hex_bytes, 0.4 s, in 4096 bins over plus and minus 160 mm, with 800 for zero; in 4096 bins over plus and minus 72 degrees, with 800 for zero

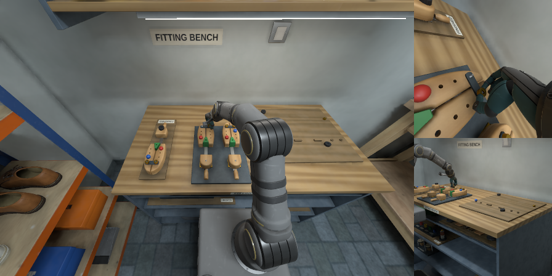R 14 564 569, 0 100 -2, -37 2 93, 6, tips 14 25 90, 15 51 91, 6 36 59. Base. Head 0 49. Camera 622, 0 76 65, 100 0 0

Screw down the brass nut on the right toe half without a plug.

7FA7EC7F27F17FECE5FFF8008008008008008008008017DB800800800800800
